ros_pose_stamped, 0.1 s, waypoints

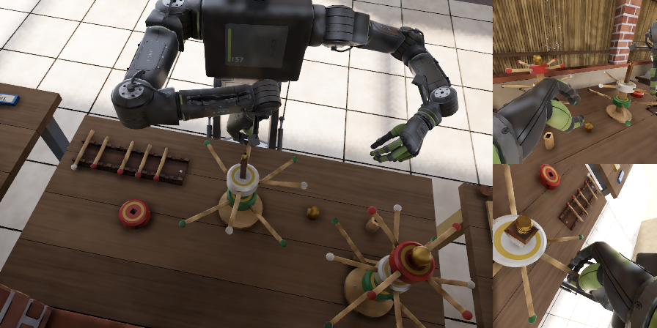R 284 -3 218, -13 37 -92, -22 -91 -34, 7, tips 15 36 124, 24 57 126, 6 58 125, -10 43 56, -22 41 51. L 335 340 262, 11 -73 -68, -90 22 -38, 30, tips 15 -24 125, 24 -69 126, 6 -69 125, -10 -40 66, -21 -39 60. Base. Camera 893 -44 1073, -52 3 -85, -2 100 5
right_pose: {position: {x: 0.2837, y: -0.0026, z: 0.2181}, orientation: {x: -0.974, y: 0.098, z: 0.085, w: 0.183}}
right_gripper: {position: 0.0072}
right_thumb: {thumb_x: 0.0151, thumb_y: 0.0356, thumb_z: 0.1242}
right_index: {index_x: 0.0241, index_y: 0.0574, index_z: 0.1256}
right_middle: {middle_x: 0.0065, middle_y: 0.0583, middle_z: 0.1248}
right_ring: {ring_x: -0.0101, ring_y: 0.0431, ring_z: 0.0556}
right_little: {little_x: -0.0218, little_y: 0.0415, little_z: 0.0507}
left_pose: {position: {x: 0.3349, y: 0.3400, z: 0.2620}, orientation: {x: 0.508, y: -0.762, z: 0.364, w: 0.169}}
left_gripper: {position: 0.0304}
left_thumb: {thumb_x: 0.0151, thumb_y: -0.0240, thumb_z: 0.1246}
left_index: {index_x: 0.0236, index_y: -0.0694, index_z: 0.1256}
left_middle: {middle_x: 0.0061, middle_y: -0.0694, middle_z: 0.1251}
left_ring: {ring_x: -0.0096, ring_y: -0.0402, ring_z: 0.0663}
left_little: {little_x: -0.0208, little_y: -0.0393, little_z: 0.0595}
base: {forward: 0.0000, left: 0.0000, turn_left: 0.000}

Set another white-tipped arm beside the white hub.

right_pose: {position: {x: 0.2804, y: -0.0025, z: 0.2173}, orientation: {x: -0.975, y: 0.101, z: 0.083, w: 0.182}}
right_gripper: {position: 0.0000}
right_thumb: {thumb_x: 0.0173, thumb_y: 0.0488, thumb_z: 0.1201}
right_index: {index_x: 0.0226, index_y: 0.0498, index_z: 0.1229}
right_middle: {middle_x: 0.0063, middle_y: 0.0535, middle_z: 0.1229}
right_ring: {ring_x: -0.0104, ring_y: 0.0425, ring_z: 0.0557}
right_little: {little_x: -0.0211, little_y: 0.0407, little_z: 0.0512}
left_pose: {position: {x: 0.3354, y: 0.3396, z: 0.2620}, orientation: {x: 0.509, y: -0.760, z: 0.364, w: 0.174}}
left_gripper: {position: 0.0292}
left_thumb: {thumb_x: 0.0151, thumb_y: -0.0241, thumb_z: 0.1246}
left_index: {index_x: 0.0235, index_y: -0.0681, index_z: 0.1252}
left_middle: {middle_x: 0.0061, middle_y: -0.0692, middle_z: 0.1251}
left_ring: {ring_x: -0.0105, ring_y: -0.0403, ring_z: 0.0659}
left_little: {little_x: -0.0212, little_y: -0.0387, little_z: 0.0588}
base: {forward: -0.0004, left: 0.0000, turn_left: 0.000}
